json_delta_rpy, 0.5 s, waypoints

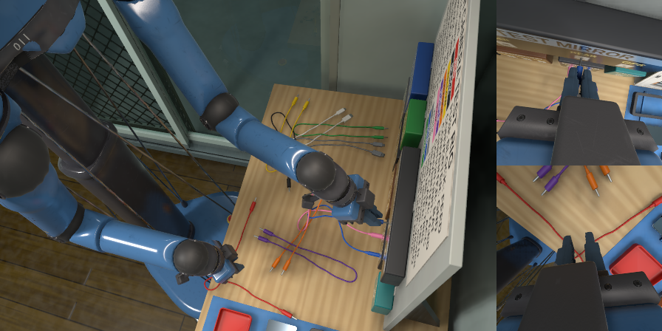R 320 -167 96, 18 23 -95, 78 -63 0, 20. L 635 -19 243, 57 1 -82, 1 -100 0, 8. Base. Camera 599 -380 1156, -27 41 -87, 95 28 -16

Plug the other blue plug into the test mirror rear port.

{"right": {"position": {"x": 0.1, "y": 0.1, "z": -0.1}}, "left": {"position": {"x": 13.3, "y": 0.3, "z": 1.7}, "rotation": {"roll": -0.1, "pitch": -0.6, "yaw": -0.5}, "grip": 0.00}, "base": {"forward": -0.1, "left": 0.0, "turn_left": 0.0}}
